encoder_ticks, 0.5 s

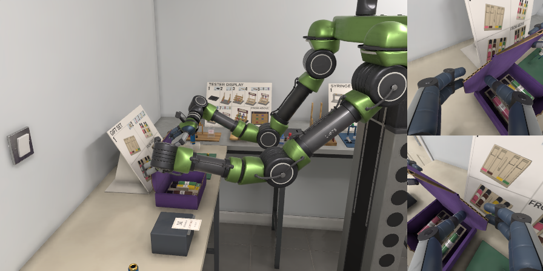R joints 13 24 94 65 -99 52, 711 -195 1016, 73 36 -58, 44 -90 0, 31, tips 0 -24 145, 12 24 147, -12 24 147. L joints 0 43 62 66 -104 34, 763 29 1014, 49 -65 -57, -80 -60 0, 33, tips 0 25 145, 12 -25 147, -12 -25 146. Torso joints 600. Base. Camera 653 1132 1531, -6 -94 -34, -100 7 -2
2201,2326,3121,2787,927,2642,31,0,-24,145,12,24,147,-12,24,147,2045,2537,2754,2801,868,2437,33,0,25,145,12,-25,147,-12,-25,146,600,0,0,2048

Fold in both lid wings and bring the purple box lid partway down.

2125,2229,3269,2623,1124,2822,13,0,-12,141,12,14,144,-12,15,144,2004,2399,2996,2731,1047,2644,18,0,15,143,12,-16,145,-12,-17,145,600,0,0,2048
